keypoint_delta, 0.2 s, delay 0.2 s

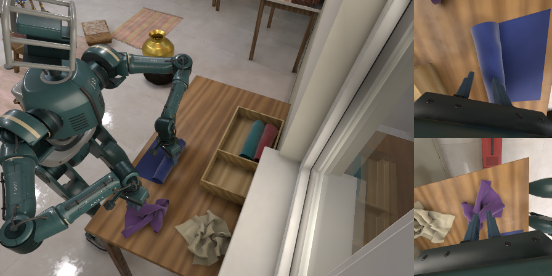R -199 954 486, 0 100 0, -92 0 38, 16. L -92 1037 757, 10 99 -4, -66 10 74, 40. Base. Camera 1102, 5 76 65, 100 -6 0

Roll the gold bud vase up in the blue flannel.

R500500500 L487503506497501503503500496 B500500500
